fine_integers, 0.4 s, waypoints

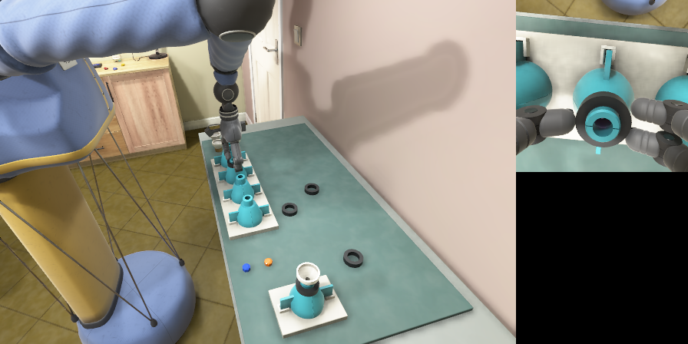R 573 -71 93, 0 -2 -100, -13 99 -2, 47, tips 0 -36 159, 15 35 162, -15 33 160. Base. Camera 551 -953 668, 9 81 -58, 99 -16 -6
57255,-7092,9284,2073,-31295,290,4737,0,-3555,15874,1517,3537,16192,-1517,3328,16012,0,0,0

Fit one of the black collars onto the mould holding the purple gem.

57237,-6967,10527,2079,-31359,203,4837,0,-3528,15878,1517,3453,16013,-1517,3458,16108,-2,-3,1
